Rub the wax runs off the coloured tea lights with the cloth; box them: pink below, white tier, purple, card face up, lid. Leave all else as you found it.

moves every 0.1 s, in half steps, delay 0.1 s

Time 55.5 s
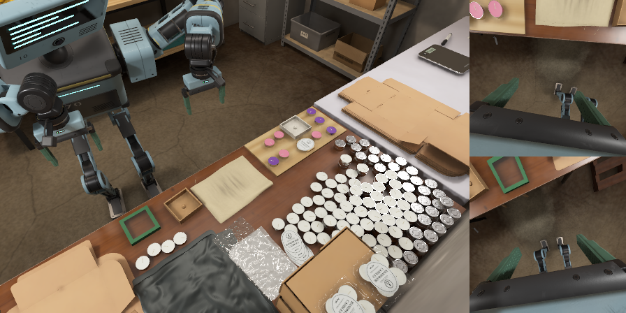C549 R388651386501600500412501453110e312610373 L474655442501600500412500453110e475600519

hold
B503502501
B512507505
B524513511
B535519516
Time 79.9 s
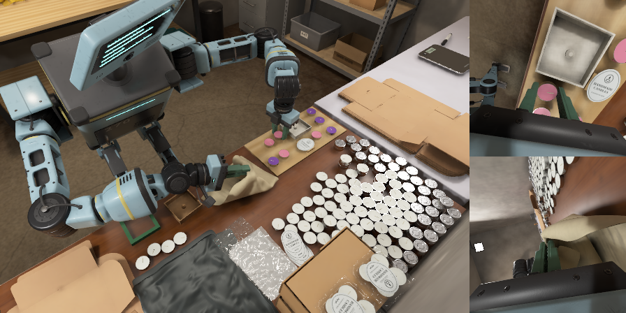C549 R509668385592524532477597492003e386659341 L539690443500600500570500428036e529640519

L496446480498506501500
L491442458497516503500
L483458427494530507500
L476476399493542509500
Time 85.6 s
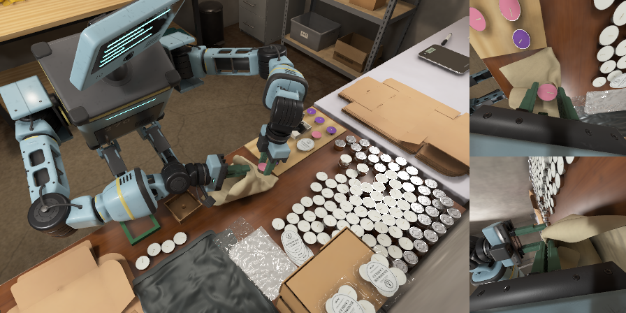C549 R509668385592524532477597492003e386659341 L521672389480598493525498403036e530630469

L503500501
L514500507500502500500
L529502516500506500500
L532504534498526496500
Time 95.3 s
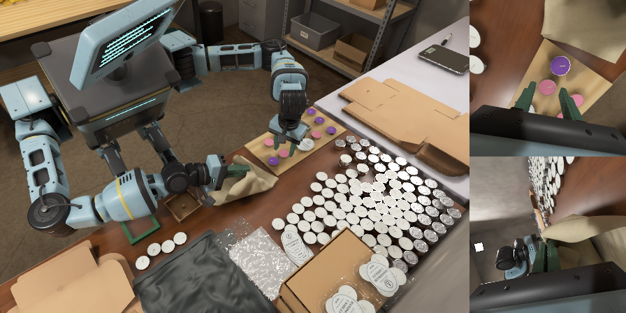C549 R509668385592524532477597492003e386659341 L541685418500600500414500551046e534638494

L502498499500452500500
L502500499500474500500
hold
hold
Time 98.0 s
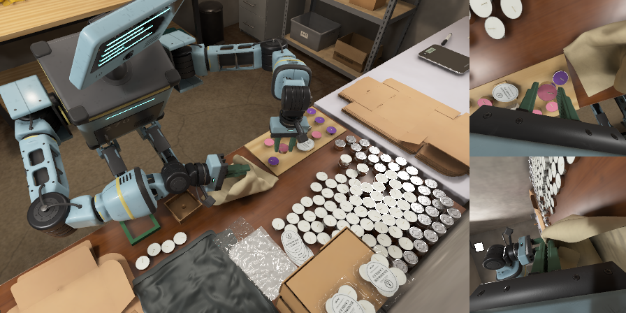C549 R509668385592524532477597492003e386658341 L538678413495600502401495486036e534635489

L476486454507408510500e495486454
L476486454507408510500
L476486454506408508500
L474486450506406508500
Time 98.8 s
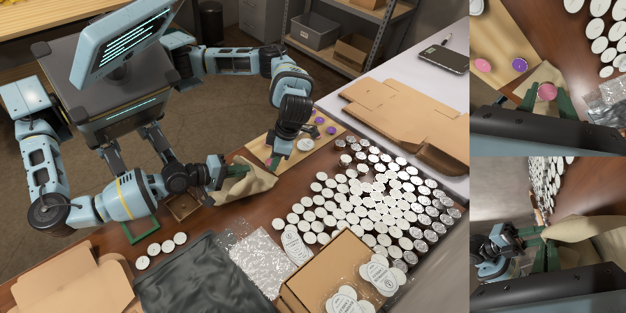C549 R509668385592524532477597492003e386659341 L527672392481598495492493401036e531631471

L466498482
L479500492
L493500499500500500500
hold
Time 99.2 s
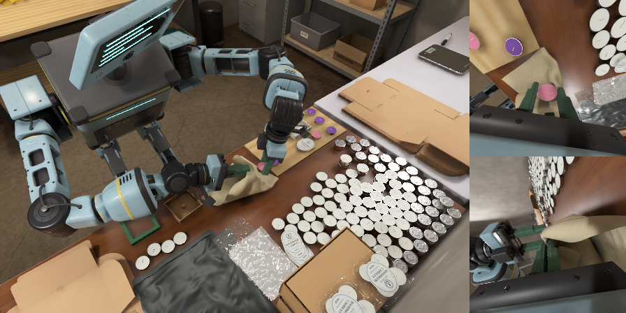C549 R509668385592524532477597492003e386658341 L521671389481598493502493400036e531631469

hold
L481502495
L461504491498506501500
L464500492495526498500
L477498497493534499500e498494496
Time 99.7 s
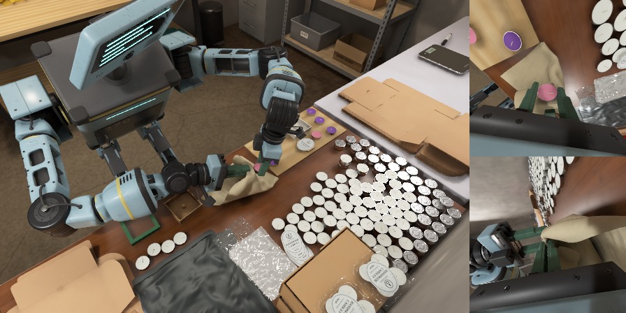C549 R509668385592524532477597492003e386658341 L517672388480598493501493400036e530631468

L489498494503484503500
L498500490516420506500
L501500487523392508500
L502500488520402506500e495488489
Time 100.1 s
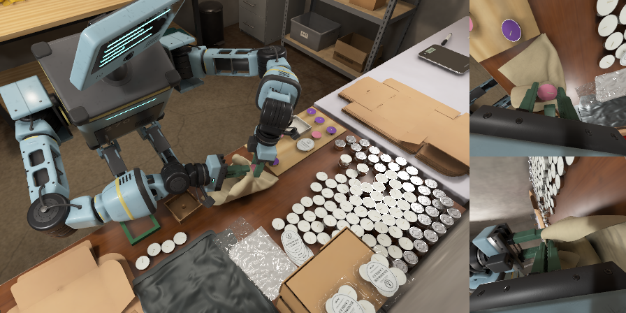C549 R509668385592524531477597492003e386659341 L514672387480598493516496401036e530630466

L498500496503482501500e499494503
L496500506485568496500
L496500511478606494500
L494502511481598495500e504508509
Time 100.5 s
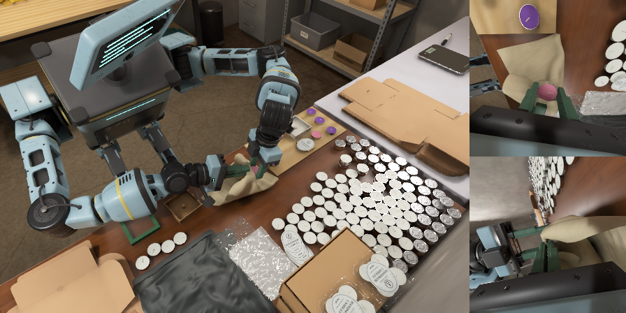C549 R509668385592524532477597492003e386659341 L514672386481598493530499405036e530629466

L496500502496518500500
L499500494513434505500
L502502488523394508500
L502502488520402506500e495488489
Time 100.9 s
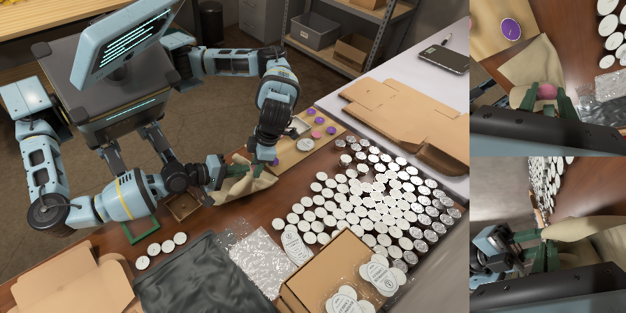C549 R509668385592524532477597492003e386659341 L514672387480598493515496401036e530630467

L499500498503482501500e498492496
L496498506486568497500
L496500511478606494500
L496502511480598494500
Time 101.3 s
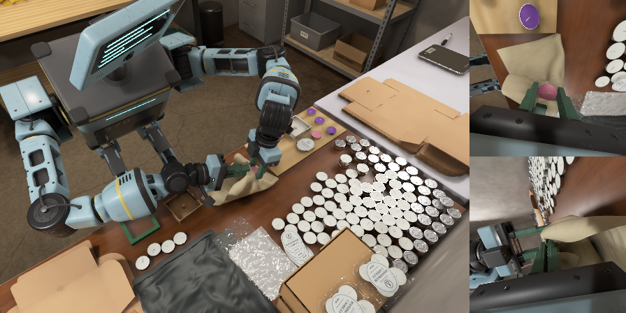C549 R509668385592524532477597492003e386659341 L514672386480598493530499405036e530629466

L496502502496520500500e501500502
L499502494513434505500
L502500488523394508500
L502500488520402506500e495484493
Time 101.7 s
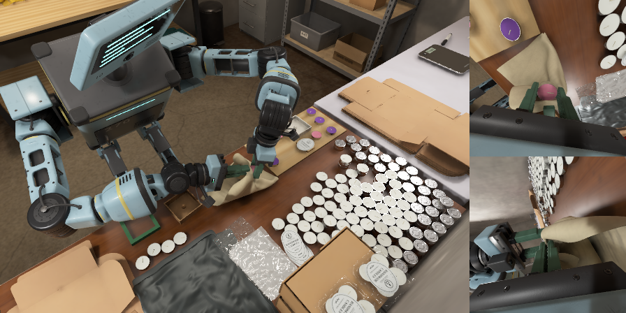C549 R509668385592524532477597492003e386659341 L514673387481598493515496401036e530630466

L499500498503482501500
L496500506485568496500
L496502511478606494500
L496500511481602495500e503508507
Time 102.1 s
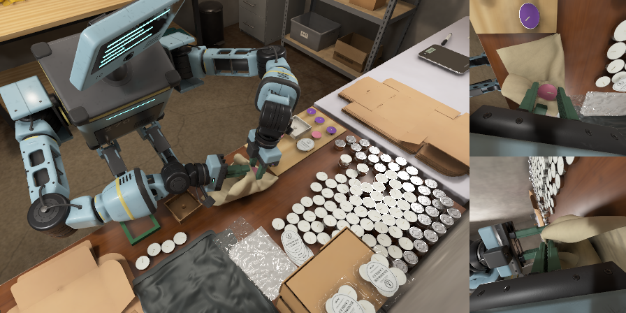C549 R509668385592524532477597492003e386659341 L513673386481598493530499405036e530630466

L505496507493538499500
L517492504505470502500
L535492506511448504500
L546494511510454502500
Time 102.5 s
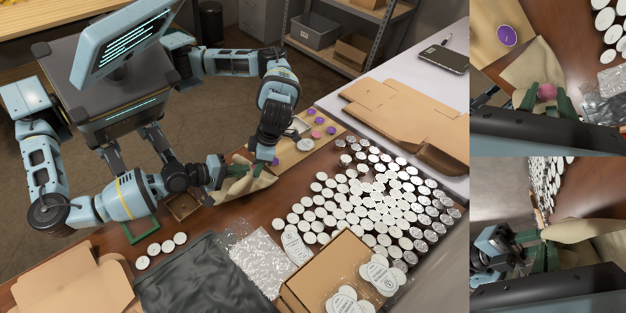C549 R509668385592524532477597492003e386659341 L515672388480598493501493400036e530630467

L532498508507472501500
hold
hold
hold
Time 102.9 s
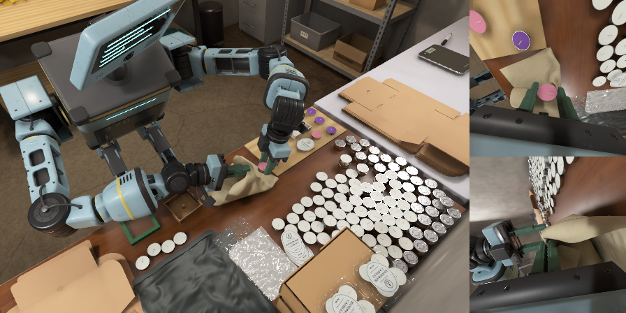C549 R509668385592524532477597492003e386659341 L521671389480598493523498403036e530630469

hold
hold
L517500508
L537502521499502498500
L552512549501510493500
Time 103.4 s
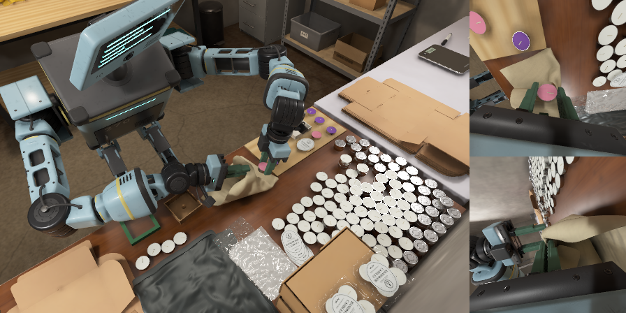C549 R509668385592524532477597492003e386659341 L522672390480598493523498403036e531630469

L558522578503518486500e513504566
L561526596505522481500e512500582
L561526600505524481500
L553530588504522483500
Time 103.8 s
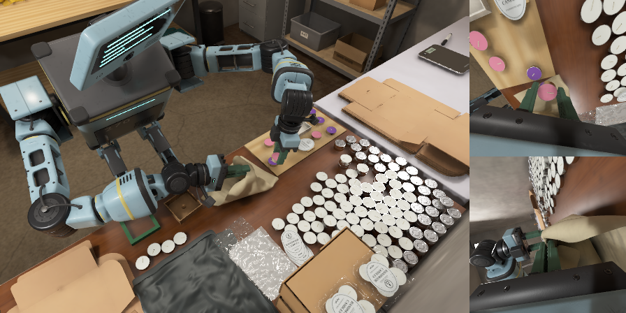C549 R509668385592524532477597492003e386659341 L535676405489599496511498401036e533631483

L544538570504518485500
L525546544502510490500
L510552518501504497500
L504542505
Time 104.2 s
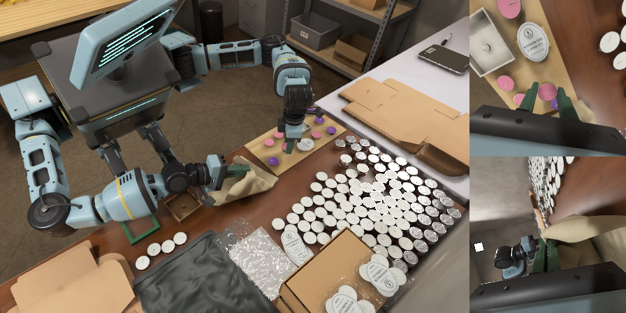C549 R509668385592524532477597492003e386659341 L544684420500600499498499400036e534635496

L502526499
L500512500
L498504501499500498510
hold
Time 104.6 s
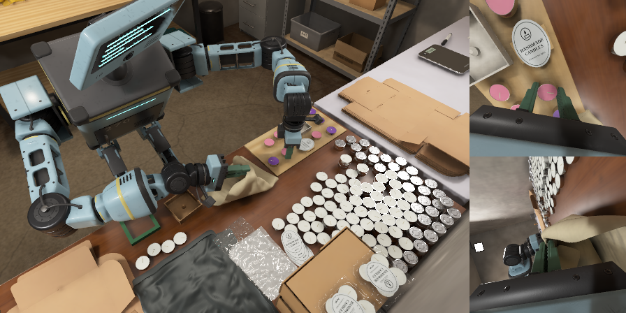C549 R509668385592524532477597492003e386659341 L544691421499600500497500400036e534638497

L500500500
hold
hold
hold
L500480500
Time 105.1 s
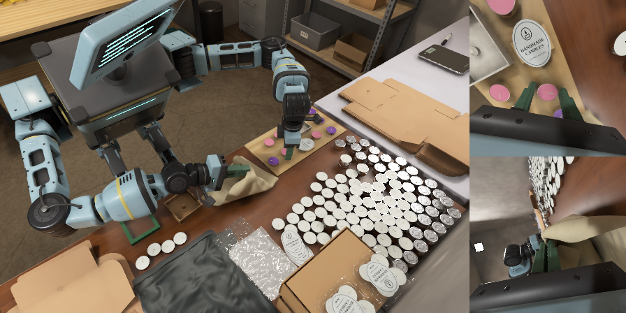C549 R509668385592524532477597492003e386659341 L544691421500600499497499400046e534638497

L505464502500498500500
L528464519500492500500e498486512
L556476539501486502500e497488523
L584486557501480502500
